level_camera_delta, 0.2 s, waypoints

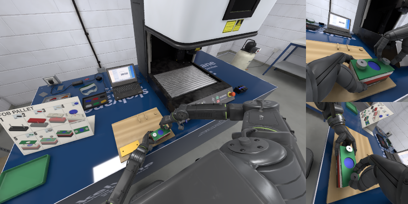R 90 635 348, 10 99 -2, -97 11 20, 27, tips 14 20 104, 20 59 105, 5 60 105, -8 35 50, -18 34 45. L 14 682 301, 75 55 37, 44 0 -90, 53, tips 13 -7 104, 20 -74 105, 5 -73 105, -9 -37 47, -19 -35 43. Base. Head -26 47. Camera 722, 0 73 68, 100 0 0

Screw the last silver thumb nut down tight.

R500500498500436502501t500501500i500501500m500499500l501500499 L500500500500501500485t499487499i500507500m501508499r500501501l501501501 B500500500 E499498
